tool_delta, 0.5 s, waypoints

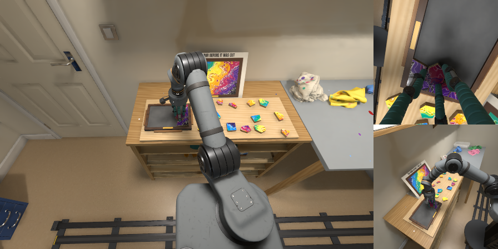R -44 752 596, 0 100 -1, -89 1 46, 44. Base. Camera 814, 0 82 58, 100 0 0

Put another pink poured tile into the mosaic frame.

R500500500500500500518 B500500500
